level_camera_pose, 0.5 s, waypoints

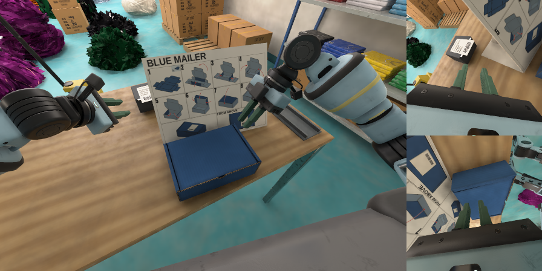R 126 335 339, -47 87 -18, 36 0 -93, 20. L -251 316 375, 23 58 78, 56 57 -59, 30. Base. Head -13 50. Camera 474, 0 77 64, 100 0 0
R531584335453587482536500407020 L437579344523558578556557441030 B500500500 E500500

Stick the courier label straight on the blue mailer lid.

L443589372521544587523585452030 E499500
